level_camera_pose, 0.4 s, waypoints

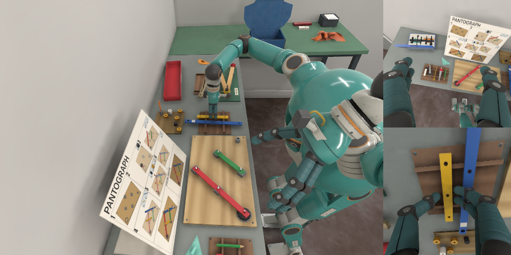R 62 770 924, 0 100 -1, -11 -1 -99, 26, tips 0 -22 145, 12 21 147, -12 21 147. L 121 374 278, -68 73 1, -5 -6 100, 126, tips 0 75 145, 12 -74 147, -12 -74 147. Base. Camera 809, -4 68 73, 100 6 0
R516693481500600499489499401026t500500500i500500500m500500500 L530594320432573501495494600126t500500500i500500500m500500500 B500500500

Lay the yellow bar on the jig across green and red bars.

R516695481500600499488499401026
